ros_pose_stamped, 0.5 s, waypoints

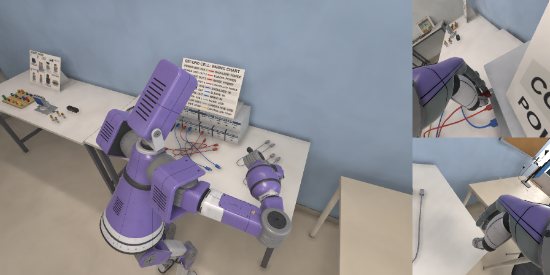R 469 -305 192, 8 6 -100, 78 -62 3, 25, tips 15 26 125, 24 67 125, 7 67 125, -10 40 66. L 494 554 125, 9 5 -99, 38 -92 -1, 8, tips 14 -35 124, 23 -57 125, 6 -58 124, -10 -43 56. Base. Camera -190 -595 1113, 48 54 -69, 72 -69 -3
right_pose: {position: {x: 0.4689, y: -0.3050, z: 0.1923}, orientation: {x: -0.899, y: -0.436, z: -0.047, w: 0.009}}
right_gripper: {position: 0.0252}
right_thumb: {thumb_x: 0.0150, thumb_y: 0.0265, thumb_z: 0.1245}
right_index: {index_x: 0.0237, index_y: 0.0667, index_z: 0.1250}
right_middle: {middle_x: 0.0068, middle_y: 0.0666, middle_z: 0.1251}
right_ring: {ring_x: -0.0100, ring_y: 0.0400, ring_z: 0.0659}
left_pose: {position: {x: 0.4943, y: 0.5544, z: 0.1247}, orientation: {x: -0.979, y: -0.195, z: -0.051, w: 0.015}}
left_gripper: {position: 0.0076}
left_thumb: {thumb_x: 0.0145, thumb_y: -0.0352, thumb_z: 0.1240}
left_index: {index_x: 0.0231, index_y: -0.0571, index_z: 0.1255}
left_middle: {middle_x: 0.0059, middle_y: -0.0585, middle_z: 0.1245}
left_ring: {ring_x: -0.0100, ring_y: -0.0430, ring_z: 0.0558}
base: {forward: 0.0000, left: 0.0000, turn_left: 0.000}

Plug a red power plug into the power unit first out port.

right_pose: {position: {x: 0.4690, y: -0.3050, z: 0.1922}, orientation: {x: -0.899, y: -0.436, z: -0.047, w: 0.009}}
right_gripper: {position: 0.0256}
right_thumb: {thumb_x: 0.0148, thumb_y: 0.0266, thumb_z: 0.1245}
right_middle: {middle_x: 0.0067, middle_y: 0.0660, middle_z: 0.1250}
right_ring: {ring_x: -0.0100, ring_y: 0.0400, ring_z: 0.0660}
left_pose: {position: {x: 0.5037, y: 0.5581, z: 0.1247}, orientation: {x: -0.979, y: -0.195, z: -0.052, w: 0.018}}
left_gripper: {position: 0.0000}
left_thumb: {thumb_x: 0.0177, thumb_y: -0.0551, thumb_z: 0.1164}
left_index: {index_x: 0.0211, index_y: -0.0455, index_z: 0.1208}
left_middle: {middle_x: 0.0055, middle_y: -0.0497, middle_z: 0.1206}
left_ring: {ring_x: -0.0100, ring_y: -0.0426, ring_z: 0.0561}
base: {forward: 0.0000, left: 0.0002, turn_left: 0.000}
